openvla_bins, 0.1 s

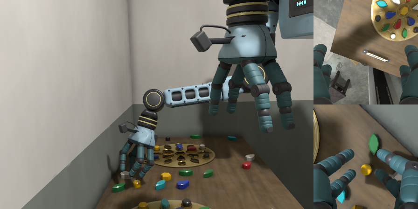R -73 198 814, -30 95 -12, -62 -9 78, 33, tips 19 -25 131, 19 24 131, -19 24 131, -19 -24 131. L 141 14 428, 4 99 16, -33 -13 93, 112, tips 19 66 131, 19 -66 131, -19 -66 131, -19 66 131. Base. Camera 374, -4 -99 -15

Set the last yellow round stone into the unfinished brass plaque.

128 131 129 128 132 128 75 128 128 128 128 128 128 128 128 128 128 128 128 128 128 128 128 128 128 255 128 128 128 128 128 128 128 128 128 128 128 128 128 128 128
